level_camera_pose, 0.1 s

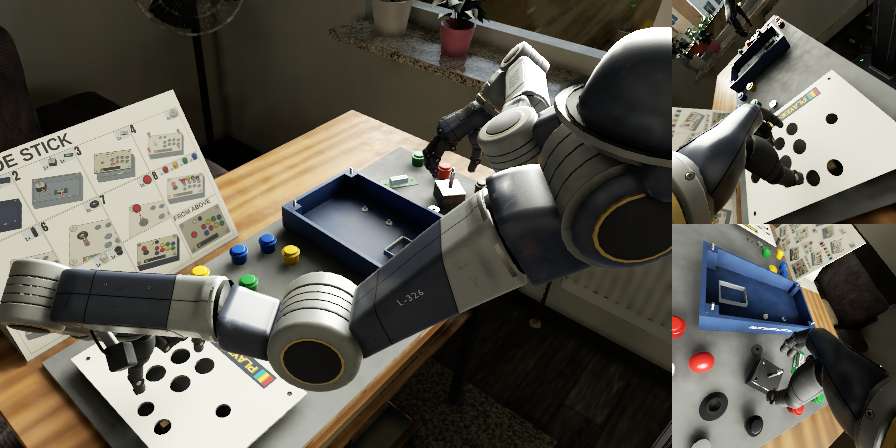R 253 623 980, 0 100 0, -98 0 -18, 65, tips 15 7 125, 24 87 125, 6 87 125, -10 40 67, -22 39 59. L -219 641 492, 0 100 0, -68 0 -74, 55, tips 15 1 125, 15 -95 126, 6 -43 74, -10 -40 66, -22 -39 60. Base. Camera 715, 1 62 78, 100 -2 0
R563656495500600500402500482065t500500500i500500500m500500500r500500500l500500500 L445660373500600500432500426055t500500500i500500500m500500500r500500500l500500500 B500500500

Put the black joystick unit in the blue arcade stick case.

R563661495500600500402500482066t501500500r500499500 Lt501500500m500500501
